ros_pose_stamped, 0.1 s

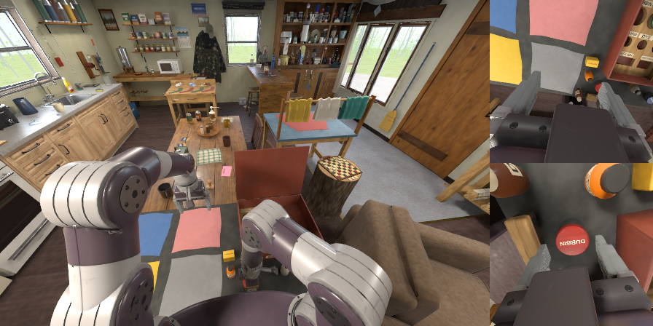R 242 -61 69, 0 0 -100, 100 -1 0, 74. L 433 132 357, 0 0 -100, 0 -100 0, 94. Base. Camera 27 -11 898, 77 -10 -63, -13 -99 0
right_pose: {position: {x: 0.2417, y: -0.0608, z: 0.0688}, orientation: {x: -0.709, y: -0.705, z: 0.000, w: 0.003}}
right_gripper: {position: 0.0741}
left_pose: {position: {x: 0.4329, y: 0.1322, z: 0.3567}, orientation: {x: 1.000, y: 0.000, z: -0.001, w: 0.000}}
left_gripper: {position: 0.0940}
base: {forward: 0.0000, left: 0.0000, turn_left: 0.000}

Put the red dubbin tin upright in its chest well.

right_pose: {position: {x: 0.2427, y: -0.0604, z: 0.0506}, orientation: {x: -0.709, y: -0.705, z: 0.001, w: -0.003}}
left_pose: {position: {x: 0.4330, y: 0.1320, z: 0.3566}, orientation: {x: 1.000, y: 0.000, z: -0.001, w: 0.000}}
base: {forward: -0.0002, left: 0.0001, turn_left: 0.000}
